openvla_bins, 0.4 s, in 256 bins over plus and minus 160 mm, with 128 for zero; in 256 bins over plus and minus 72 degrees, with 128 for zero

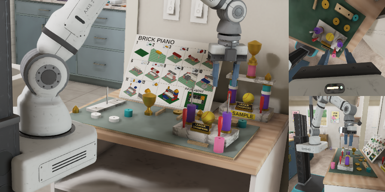R 250 -42 1497, -4 96 29, 99 1 12, 49. Base. Camera 568, 5 -96 -28

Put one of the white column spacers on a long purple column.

59 117 151 128 128 128 113 128 128 128
